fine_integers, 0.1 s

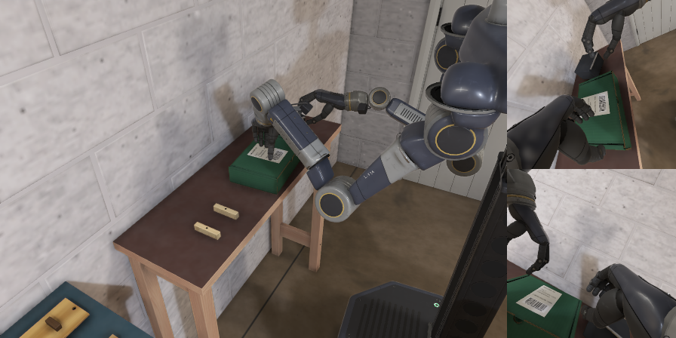R 487 -143 157, 65 25 -72, 74 -2 67, 26, tips 15 26 124, 21 67 125, 3 67 125, -13 68 121, -27 69 110. L 529 51 137, 1 9 -100, -40 91 8, 56, tips 15 -11 125, 21 -82 125, 4 -82 125, -12 -83 122, -28 -85 109. Base. Camera 148 944 767, 36 -73 -58, -91 -42 -4
48707,-14305,15664,17943,19364,9682,2584,1497,2615,12441,2057,6679,12508,343,6717,12522,-1287,6805,12127,-2741,6936,10951,52856,5126,13704,-6322,30469,1403,5596,1513,-1140,12460,2082,-8227,12524,421,-8245,12494,-1226,-8278,12182,-2782,-8502,10926,0,0,0

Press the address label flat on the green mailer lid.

48709,-14280,15668,17943,19362,9675,2622,1476,2620,12387,2055,6639,12507,345,6723,12519,-1285,6810,12124,-2733,6942,10949,52847,8744,15519,-7909,30317,538,5616,1544,-1190,12413,2085,-8234,12520,420,-8291,12545,-1224,-8218,12184,-2771,-8502,10927,-9,8,0
